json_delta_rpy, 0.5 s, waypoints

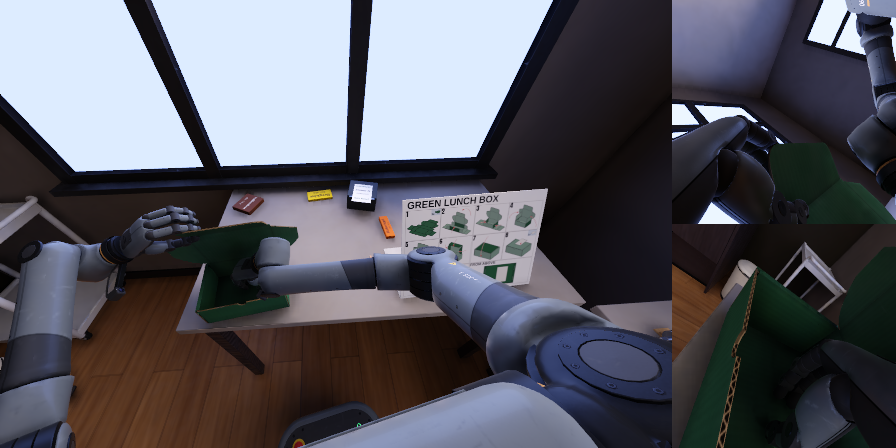R 524 142 800, 9 -1 -100, 43 90 3, 23, tips 17 28 123, 25 68 125, 6 68 124, -15 69 121. L 562 225 1028, 31 -89 -34, 20 42 -89, 34, tips 21 -23 123, 26 -74 124, 6 -73 124, -15 -75 121. Base. Head -14 46. Camera 128 -20 1427, 67 -17 -72, -25 -97 0

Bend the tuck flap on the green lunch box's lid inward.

{"right": {"position": {"x": 0.1, "y": -0.8, "z": -1.7}, "rotation": {"roll": -0.1, "pitch": 0.0, "yaw": 0.0}, "grip": 0.30, "thumb": {"thumb_x": 0.6, "thumb_y": -5.0, "thumb_z": 0.3}, "index": {"index_x": -0.4, "index_y": 0.8, "index_z": 0.1}, "middle": {"middle_x": 0.0, "middle_y": 0.2, "middle_z": 0.1}, "ring": {"ring_x": -0.2, "ring_y": 0.4, "ring_z": 0.1}}, "left": {"position": {"x": -13.1, "y": -2.7, "z": -11.6}, "rotation": {"roll": 12.2, "pitch": -24.4, "yaw": -7.6}, "grip": 0.30, "thumb": {"thumb_x": -3.8, "thumb_y": -2.1, "thumb_z": -0.4}, "index": {"index_x": 0.0, "index_y": 3.0, "index_z": 0.0}, "middle": {"middle_x": 0.0, "middle_y": 2.1, "middle_z": -0.5}, "ring": {"ring_x": 0.1, "ring_y": 1.1, "ring_z": 0.0}}}
